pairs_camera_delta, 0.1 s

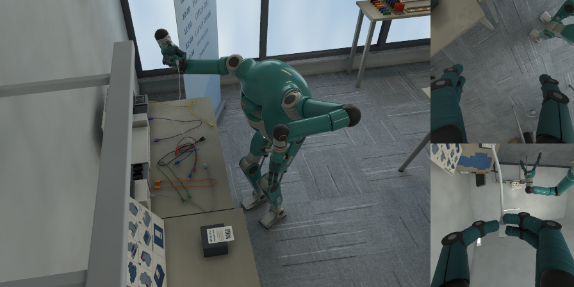R -179 -380 1859, 41 74 -53, 91 -32 26, 6, tips 0 -13 130, 12 9 130, -12 11 131. L 283 128 1762, 4 73 68, 42 -63 65, 126, tips 0 75 145, 12 -74 147, -12 -74 147. Base. Camera 2312, -5 -73 -69

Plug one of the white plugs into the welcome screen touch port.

R: position x=+16 y=+4 z=+54 rotation rx=+0.5 ry=+1.2 rz=+1.6 grip=-6 thumb thumb_x=+0 thumb_y=+8 thumb_z=-4 index index_x=+0 index_y=-5 index_z=-3 middle middle_x=+0 middle_y=-8 middle_z=-4 | L: position x=+0 y=+0 z=+0 rotation rx=+0.0 ry=+0.1 rz=-0.1 | base forward=+0 left=+0 turn_left=+0.0
